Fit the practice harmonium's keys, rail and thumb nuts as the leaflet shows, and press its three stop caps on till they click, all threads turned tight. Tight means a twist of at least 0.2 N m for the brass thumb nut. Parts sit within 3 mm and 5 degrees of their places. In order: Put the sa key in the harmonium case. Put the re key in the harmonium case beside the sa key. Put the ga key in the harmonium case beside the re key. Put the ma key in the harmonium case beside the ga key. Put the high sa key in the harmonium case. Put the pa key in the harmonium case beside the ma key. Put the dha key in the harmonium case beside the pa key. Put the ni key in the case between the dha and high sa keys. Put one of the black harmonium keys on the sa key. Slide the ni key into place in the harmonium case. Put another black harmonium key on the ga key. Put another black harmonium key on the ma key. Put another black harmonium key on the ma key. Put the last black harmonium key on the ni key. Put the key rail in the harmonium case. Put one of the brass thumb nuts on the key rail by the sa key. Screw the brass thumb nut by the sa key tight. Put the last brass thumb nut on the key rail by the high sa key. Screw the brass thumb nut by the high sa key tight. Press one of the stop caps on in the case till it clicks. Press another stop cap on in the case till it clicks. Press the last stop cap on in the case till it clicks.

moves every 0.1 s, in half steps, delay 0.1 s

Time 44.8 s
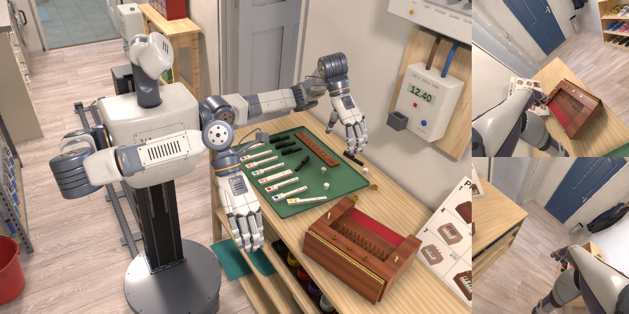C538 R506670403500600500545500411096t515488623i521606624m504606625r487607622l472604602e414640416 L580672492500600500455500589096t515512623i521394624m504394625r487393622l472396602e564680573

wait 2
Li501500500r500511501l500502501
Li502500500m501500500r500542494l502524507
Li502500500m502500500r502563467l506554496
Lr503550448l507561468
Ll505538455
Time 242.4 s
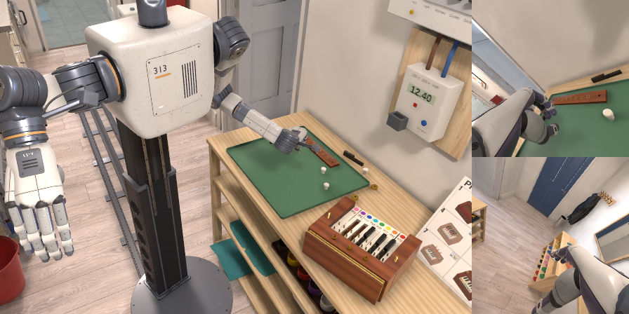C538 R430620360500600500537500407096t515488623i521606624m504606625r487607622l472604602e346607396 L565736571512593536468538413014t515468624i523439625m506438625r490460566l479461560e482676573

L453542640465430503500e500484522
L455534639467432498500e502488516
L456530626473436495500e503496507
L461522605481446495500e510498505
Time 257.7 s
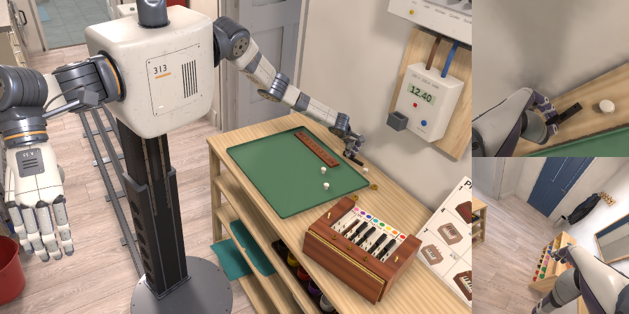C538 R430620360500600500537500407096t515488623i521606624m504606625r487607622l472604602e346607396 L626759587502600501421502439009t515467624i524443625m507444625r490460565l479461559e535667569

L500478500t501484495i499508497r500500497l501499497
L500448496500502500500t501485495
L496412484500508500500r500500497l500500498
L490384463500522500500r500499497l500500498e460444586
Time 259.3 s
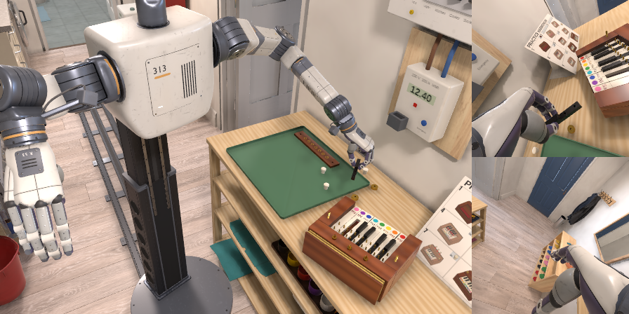C538 R429620360500600500537500407096t515488623i521606624m504606625r487607622l472604602e346607396 L609718517502600498413503548008t515466624i524443625m506444625r490458556l478458551e542636590

L467500358499528503500
L466504361498524501500
L467512369497520499500
L472528387498516501500
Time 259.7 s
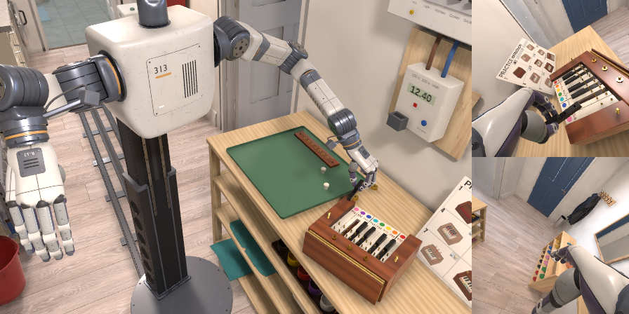C538 R430620360500600500537500407096t515488623i521606624m504606625r487607622l472604602e346607396 L602717488500600497425502566008t515466624i524443625m506444625r490457556l478458551e550646577

L480550414498510501500
L486558446498506501500
L493546475
L498528494
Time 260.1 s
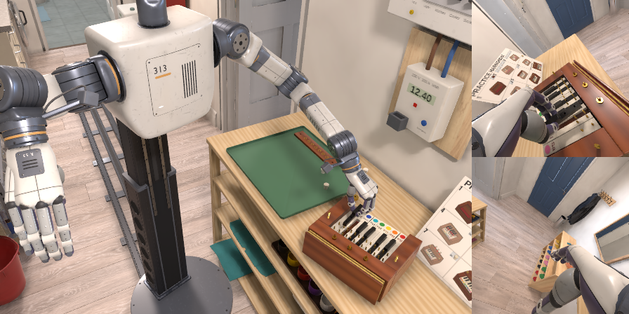C538 R430620360500600500537500407096t515488623i521606624m504606625r487607622l472604602e346607396 L597726469499600496430502572008t515466624i524443625m506444625r490457556l478458551e549661563

hold
hold
hold
hold
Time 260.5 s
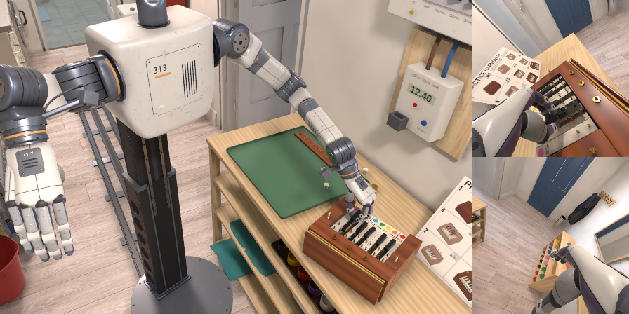C538 R430620360500600500537500407096t515488623i521606624m504606625r487607622l472604602e346607396 L597730468499600496431503572008t515466624i524443625m506444625r490457556l478458551e548663561

L502502499499502498500
L503504501501506497500
L501508502501508497500
L501508502
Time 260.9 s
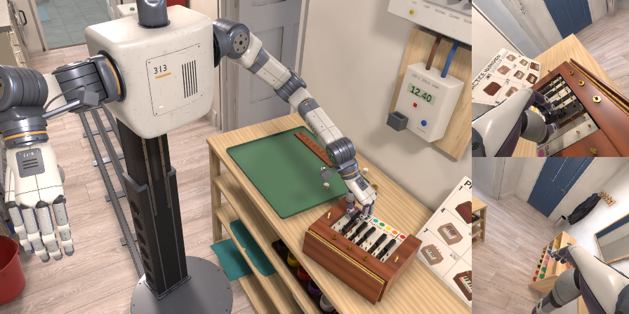C538 R430620360500600500537500407096t515488623i521606624m504606625r487607622l472604602e346607396 L597730468500600496432503573008t515466624i524443625m506444625r490457556l478458551e548663561

L498510501
L497510499
L497510497504500499500
L499508496506500493500
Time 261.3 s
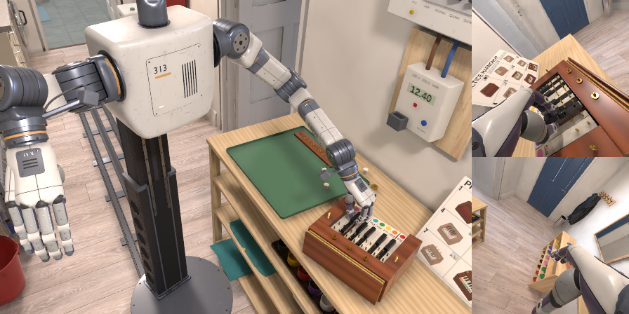C538 R430620360500600500537500407096t515488623i521606624m504606625r487607622l472604602e346607396 L597732468501600496434503575008t515466624i524443625m506444625r490457556l478458551e548663561

L497508497509500490500
L497506497509500490500
L497506499508500493500
L499508498
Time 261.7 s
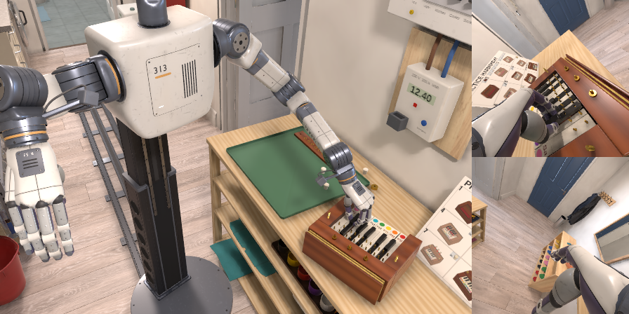C538 R430620360500600500537500407096t515488623i521606624m504606625r487607622l472604602e346607396 L597734468506600502434503575008t515466624i524443625m506444625r490457556l478458551e547665559

L500510500
L500510500
L500508500
hold
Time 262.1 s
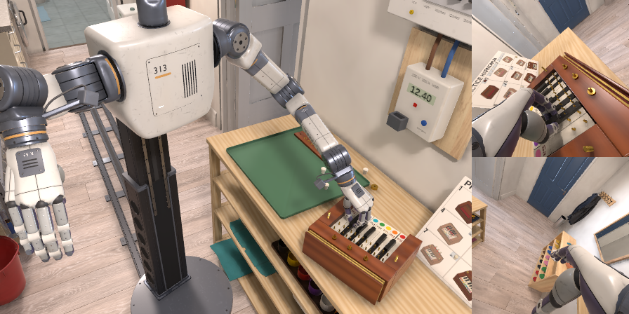C538 R430620360500600500537500407096t515488623i521606624m504606625r487607622l472604602e346607396 L597735468508600503434503575008t515466624i524443625m506444625r490457556l478458551e546666558

hold
Lt500488496i498506498m500506497
Lt500496499i499502499m500502499
Lt500501500i500499500m500499500
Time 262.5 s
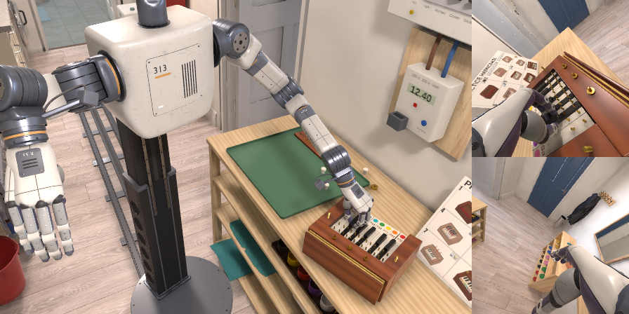C538 R430620360500600500537500407096t515488623i521606624m504606625r487607622l472604602e346607396 L597736468508600503434503575008t515466624i524443625m506444625r490457556l478458551e546667558

Lt500502500i501498500m500498500
hold
hold
hold
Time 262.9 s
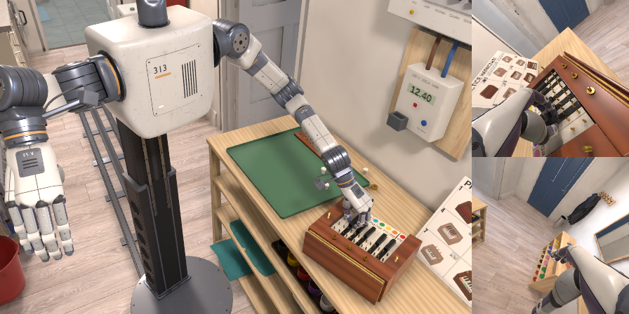C538 R430620360500600500537500407096t515488623i521606624m504606625r487607622l472604602e346607396 L597736468508600503434503575012t515468624i524441625m506442625r490457556l478458551e546667558

hold
L500496500
L501482502
L500462506500496500500
L499436526500488500500t500499500i500499500m500497500r500501502l500501502
L497420548500476500500r500501504
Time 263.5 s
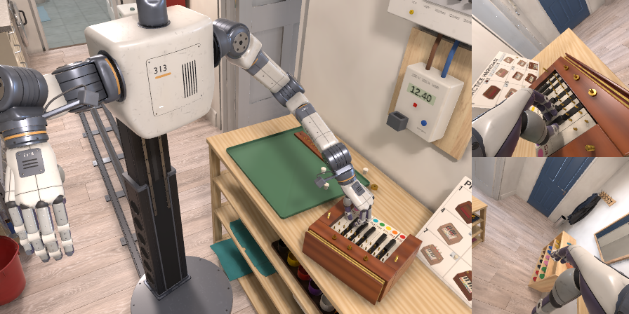C538 R430620360500600500537500407096t515488623i521606624m504606625r487607622l472604602e346607396 L597732468508600504433503574012t515468624i524441625m506442625r490457556l478458551e546665560

L497428582498462501500i499499500r500503505l501502505
L496448608499450503500r500501506l501501503
L497472632499440503500i499499500l501502504
L496490641499438503500r500499503l501502503
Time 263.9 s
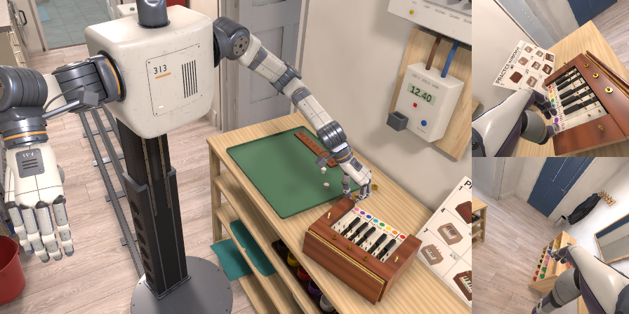C538 R430620360500600500537500407096t515488623i521606624m504606625r487607622l472604602e346607396 L596718483506600504417503556013t515467624i524440625m506439625r490460562l478460555e544658572

L496504645498438501500r500500502l501501503
L496510645500440500500r500500502l500500502e427482562
L494518648500444500500
L494526648498450501500
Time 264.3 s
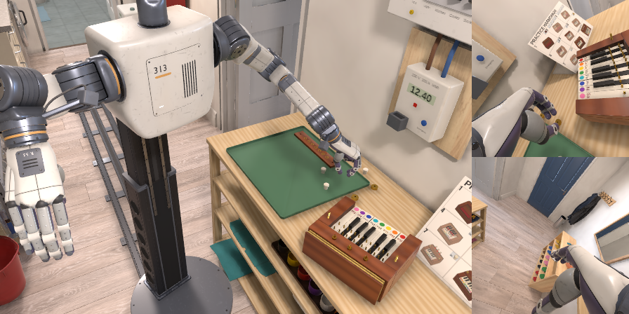C538 R430620360500600500537500407096t515488623i521606624m504606625r487607622l472604602e346607396 L595717512504600504401503516014t515467624i523439625m506439625r490460565l479461559e530654587

L494540648498454501500
L494548648500460500500e423496529
L494554648500464500500e434492523
L496556645500470500500
